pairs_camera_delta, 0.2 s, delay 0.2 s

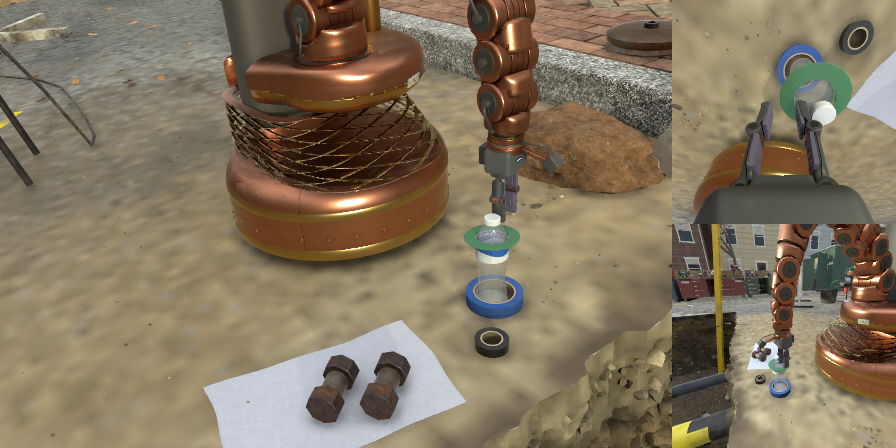R 320 -29 1180, 11 85 51, -66 45 -60, 30. Camera 802, -12 -85 -51

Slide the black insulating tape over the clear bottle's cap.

position x=-7 y=-24 z=-25 rotation rx=+0.1 ry=+0.0 rz=+0.1
